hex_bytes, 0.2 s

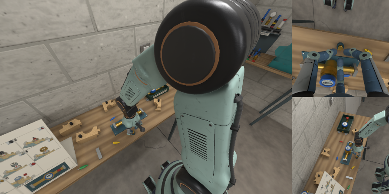R -79 584 293, 0 100 1, -97 0 -26, 21, tips 0 -19 145, 15 9 145, -16 9 145. Base. Camera 655, 0 73 69, 100 0 0

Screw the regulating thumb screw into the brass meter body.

7E780C841800800800D31800800800800800800800800800800800800
